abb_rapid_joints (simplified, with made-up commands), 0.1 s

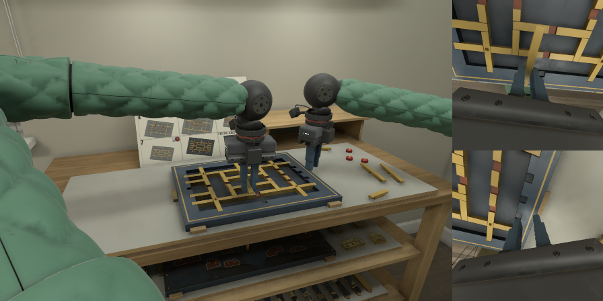R joints 87 49 -77 117 93 -101 38, 683 -185 71, 0 0 -100, 50 -87 0, 21. L joints 110 34 -103 120 104 -81 76, 618 33 74, 0 1 -100, -13 -99 -1, 11. Torso joints 451. Base. Camera 65 253 416, 88 -26 -39, -29 -96 -1
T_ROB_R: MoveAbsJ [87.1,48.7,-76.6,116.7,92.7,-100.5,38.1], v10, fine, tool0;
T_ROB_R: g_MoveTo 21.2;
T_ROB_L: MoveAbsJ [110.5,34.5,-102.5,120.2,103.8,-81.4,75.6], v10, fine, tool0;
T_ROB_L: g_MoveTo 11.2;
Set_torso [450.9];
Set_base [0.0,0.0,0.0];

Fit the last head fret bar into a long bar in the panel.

T_ROB_R: MoveAbsJ [86.8,54.0,-76.2,118.4,93.1,-100.4,43.5], v300, fine, tool0;
T_ROB_L: MoveAbsJ [109.5,31.0,-103.3,118.7,103.0,-79.9,82.8], v300, fine, tool0;
T_ROB_L: g_MoveTo 0.2;
